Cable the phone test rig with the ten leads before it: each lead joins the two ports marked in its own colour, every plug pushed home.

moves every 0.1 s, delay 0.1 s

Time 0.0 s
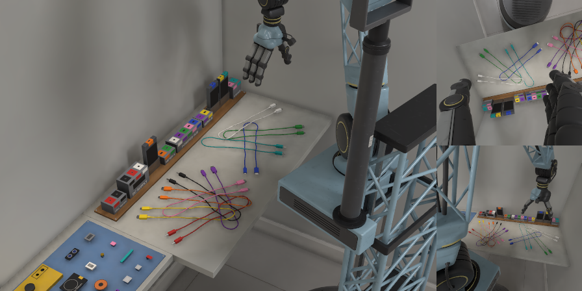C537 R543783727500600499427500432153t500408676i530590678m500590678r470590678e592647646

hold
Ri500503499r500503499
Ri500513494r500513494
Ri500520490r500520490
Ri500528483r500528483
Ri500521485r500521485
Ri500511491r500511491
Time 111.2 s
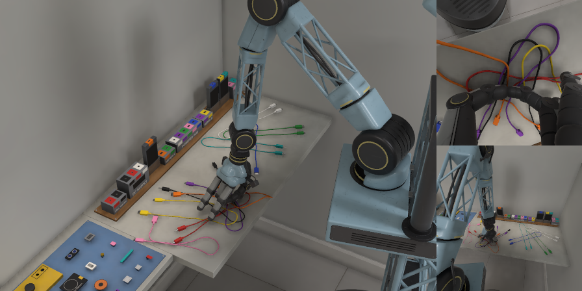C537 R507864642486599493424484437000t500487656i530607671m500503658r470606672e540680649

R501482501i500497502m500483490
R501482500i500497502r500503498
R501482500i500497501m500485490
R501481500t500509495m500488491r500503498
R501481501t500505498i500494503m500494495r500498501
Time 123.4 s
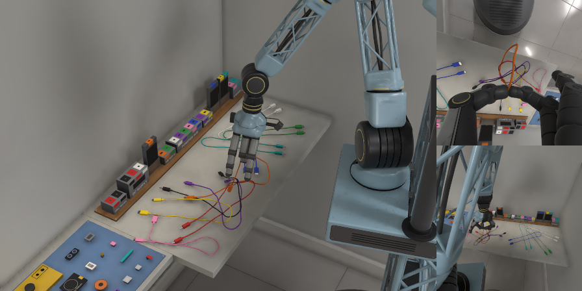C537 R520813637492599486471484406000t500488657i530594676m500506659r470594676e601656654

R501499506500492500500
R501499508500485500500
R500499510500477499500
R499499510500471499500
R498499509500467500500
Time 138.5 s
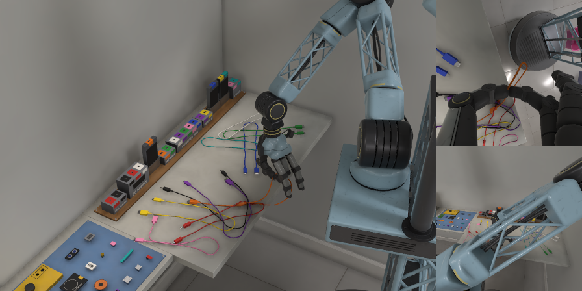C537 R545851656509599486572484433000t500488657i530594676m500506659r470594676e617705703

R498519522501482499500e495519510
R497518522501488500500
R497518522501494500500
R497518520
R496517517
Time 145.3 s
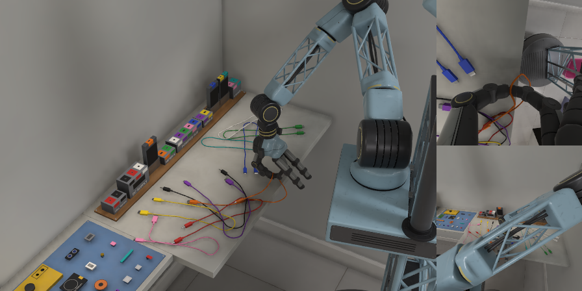C537 R545858666512599489586484451000t500490659i530623658m500507662r470624658e614709705

R501488477501511498500i500492506r500492506e493489495
R500488476501517498500i500492506r500492506
R498489477501522497500i500492506r500492506
R497489476501526497500i500492505r500492505
R496490476502529496500i500492505r500492505e486485492
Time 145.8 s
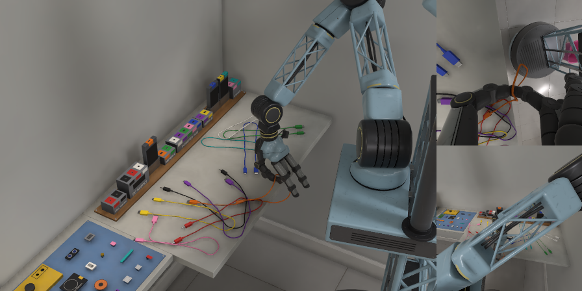C537 R545852654513598488568482429000t500490658i530611668m500507661r470611668e608701701

R496489477502530496500i500492505r500492505e486486491
R495489477501531496500i500492505r500492505
R494489477501531496500r500493503
R494489477501529496500r500496502
R493488478501526497500i500499500r500497501e486485487
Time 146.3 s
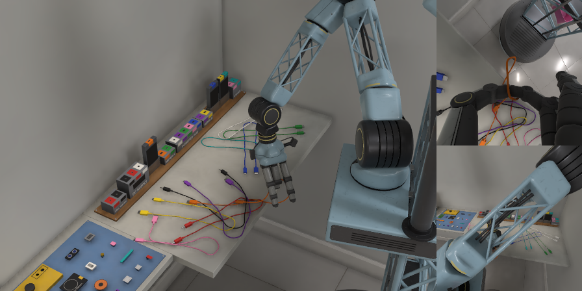C537 R543847641512598485518483403000t500490658i530600675m500507661r470599675e600692694

R493488478501522497500r500496502e488487488
R492488478500518498500i500499500
R491487479500512499500i500497501r500497501
R492485481500506499500
R492484483i500497501
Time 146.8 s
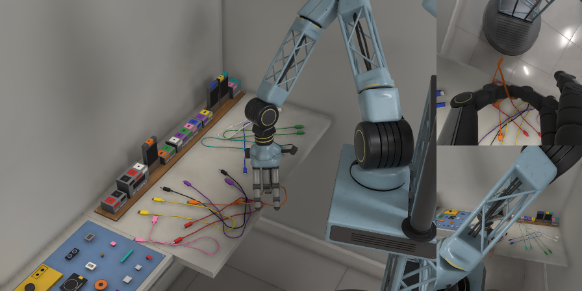C537 R539840630511598483485485402000t500490658i530597675m500507661r470594677e593685687

R492484486499501500500
R495487491
R498491496500500500500
R499496499
hold
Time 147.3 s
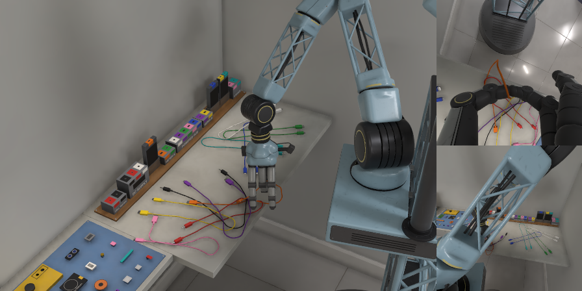C537 R536833625511598483484485402000t500490658i530595676m500507661r470594676e593681684

R500500500
hold
hold
hold
hold
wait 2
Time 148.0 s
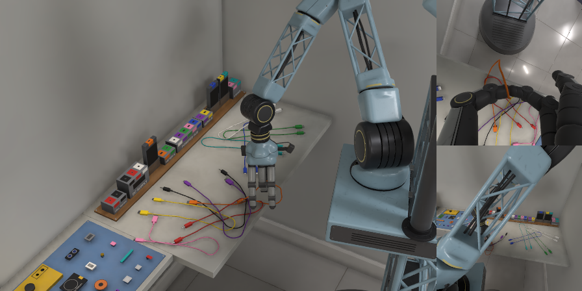C537 R536833625511598483484484402000t500490658i530595676m500507661r470594676e593681684

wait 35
R499497498e501502502
R498494496e502500501
R497491494e501496497
R495488492
R495485491
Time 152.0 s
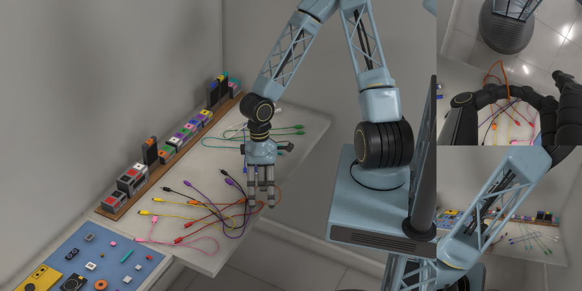C537 R535830623511598483484485402000t500490658i530595676m500507661r470594676e594680683

R495484492
R495484493
R495485493
R495485493
R496486494
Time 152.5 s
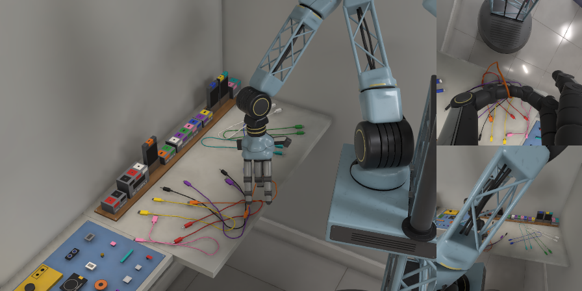C537 R532821619511598483484485402000t500490658i530595676m500507661r470594676e595675679

R497489496
R498494498
hold
R500499500
hold
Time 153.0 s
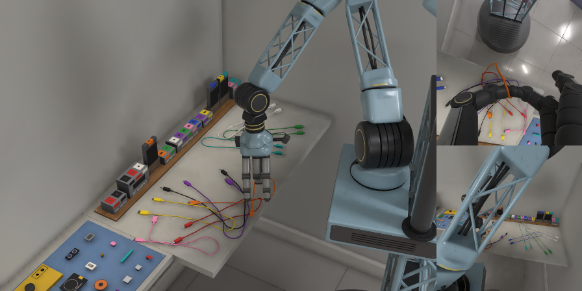C537 R531818618511598483484484402000t500490658i530595676m500507661r470594676e597674678

hold
hold
hold
hold
hold
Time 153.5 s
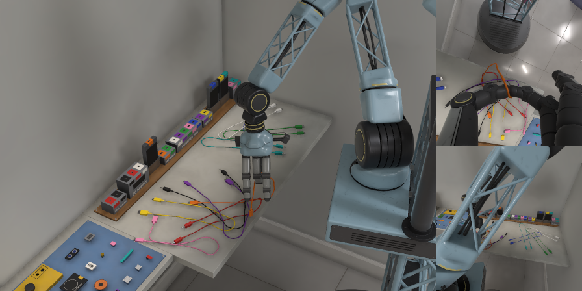C537 R531818618511598483484484402000t500490658i530595676m500507661r470594676e597674678

hold
R502499505
R504499512500501500500e514502505
R507498521500503501500e523501505
R509498528501504503500e531498502
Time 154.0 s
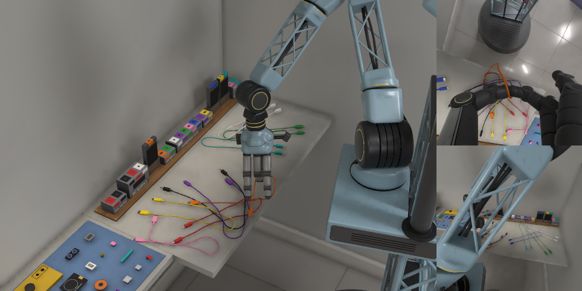C537 R532818622510598482483484403000t500490658i530595676m500507661r470594676e602675679

R509498531502506504500
R509499532502508504500
R508500532502509505500
R508501532502510505500
R508503532502510505500
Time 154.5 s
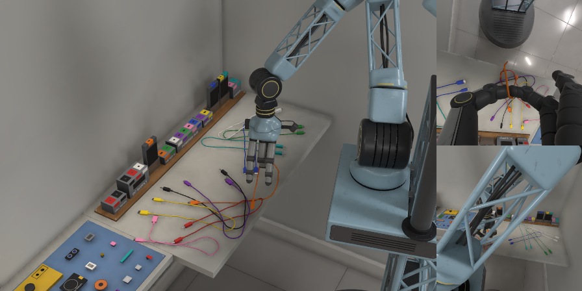C537 R536817639500599484470485406000t500490658i530595676m500507661r470594676e619672677

R507504532502509505500e525499496
R506507531502508505500e522503500
R505510530501507504500e516505502
R504515527501504502500e507507506
R504519525501502501500e501510511
